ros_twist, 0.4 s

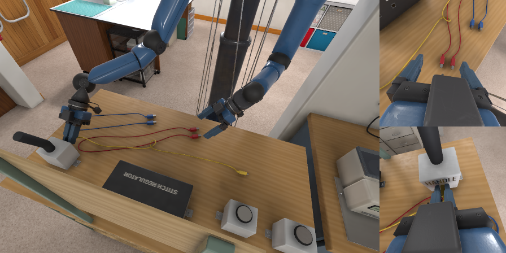R 627 -591 52, 74 -12 -66, -16 -99 0, 12. L 466 -95 82, 26 -67 -70, -93 -36 0, 94. Base. Camera 940 -110 632, -64 -6 -77, -17 98 6

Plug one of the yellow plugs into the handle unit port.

right_twist: {linear: {x: -0.008, y: -0.001, z: 0.000}, angular: {x: 0.00, y: 0.00, z: 0.00}}
right_gripper: {position: 0.000}
left_twist: {linear: {x: 0.001, y: 0.001, z: -0.001}, angular: {x: 0.00, y: 0.01, z: 0.00}}
left_gripper: {position: 0.037}
cmd_vel: {linear: {x: 0.001, y: 0.000}, angular: {z: 0.002}}
